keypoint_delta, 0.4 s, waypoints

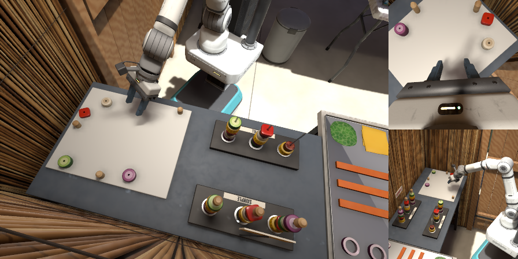R -166 587 378, -41 85 -33, -63 0 78, 52. Camera 665, 6 89 45, 100 -6 0

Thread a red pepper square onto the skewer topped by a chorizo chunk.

R341514496472499513497499529
